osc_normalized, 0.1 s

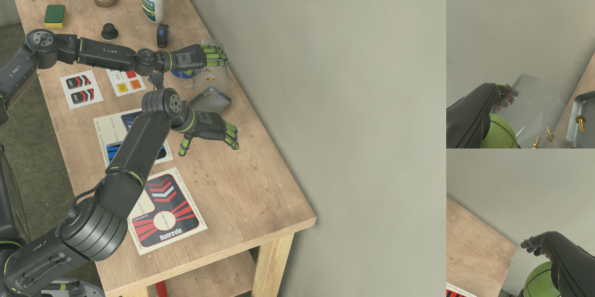R 548 -66 339, 0 0 -100, 100 0 0, 96, tips 15 -12 123, 21 106 124, 4 106 125, -13 107 122, -28 104 102. L 737 381 108, 65 24 -72, -74 39 -55, 96, tips 15 13 122, 21 -112 121, 4 -110 125, -12 -107 122, -28 -102 103. Camera 236 -821 1399, 26 55 -80, 92 -38 4

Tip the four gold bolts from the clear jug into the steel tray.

[0.000, 0.000, 0.000, 0.000, 0.000, 0.000, -1.00, 0.000, 0.000, 0.000, 0.000, 0.000, 0.000, 0.000, 0.000, 0.000, 0.000, 0.000, 0.000, 0.000, 0.000, 0.000, -0.002, -0.007, 0.004, 0.019, -0.008, -0.001, -0.95, 0.000, 0.000, 0.000, 0.000, 0.000, 0.000, 0.000, 0.000, 0.000, 0.000, 0.000, 0.000, 0.000, 0.000, 0.000]
